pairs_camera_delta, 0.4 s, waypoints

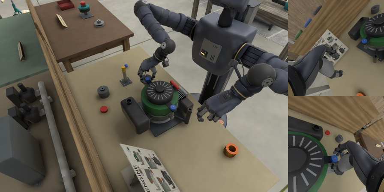R 22 -102 980, 5 64 76, -100 3 4, 33, tips 15 23 124, 24 71 125, 7 71 126, -10 40 66, -21 39 59. L 256 74 665, 4 65 76, 97 -20 12, 58, tips 15 -10 125, 24 -83 126, 6 -83 125, -10 -40 66, -22 -39 60. Base. Camera 1639, -4 -65 -76

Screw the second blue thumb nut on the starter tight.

R: position x=+0 y=+0 z=+2 rotation rx=-1.2 ry=-18.8 rz=-22.3 grip=-14 thumb thumb_x=+0 thumb_y=+10 thumb_z=+0 index index_x=+0 index_y=-11 index_z=+0 middle middle_x=+0 middle_y=-6 middle_z=-1 little little_x=+0 little_y=+0 little_z=+0 | L: position x=+0 y=+0 z=+0 thumb thumb_x=+0 thumb_y=+0 thumb_z=+0 index index_x=+0 index_y=+0 index_z=+0 middle middle_x=+0 middle_y=-1 middle_z=+0 ring ring_x=+0 ring_y=+0 ring_z=+0 little little_x=+0 little_y=+0 little_z=+0 | base forward=+0 left=+0 turn_left=+0.0
